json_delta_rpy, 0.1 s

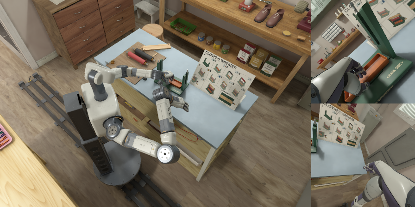R 462 -192 1151, 0 0 -100, 99 -17 0, 96, tips 15 -12 123, 21 106 124, 4 106 125, -13 107 122, -28 104 102. L 622 236 891, 18 9 -98, -92 -33 -20, 20, tips 15 -28 124, 20 -63 125, 4 -62 125, -12 -62 122, -28 -64 110. Base. Camera 55 -871 2293, 21 54 -81, 93 -37 0

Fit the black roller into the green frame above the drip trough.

{"left": {"position": {"x": -0.8, "y": 3.8, "z": 17.1}, "rotation": {"roll": -0.3, "pitch": 0.5, "yaw": 0.0}, "grip": 0.21, "thumb": {"thumb_x": 0.0, "thumb_y": 2.6, "thumb_z": -0.1}, "index": {"index_x": 0.5, "index_y": -2.1, "index_z": -0.1}, "middle": {"middle_x": 0.0, "middle_y": -4.1, "middle_z": 0.5}, "ring": {"ring_x": 0.0, "ring_y": -3.4, "ring_z": -0.1}, "little": {"little_x": 0.0, "little_y": -3.6, "little_z": -0.6}}}
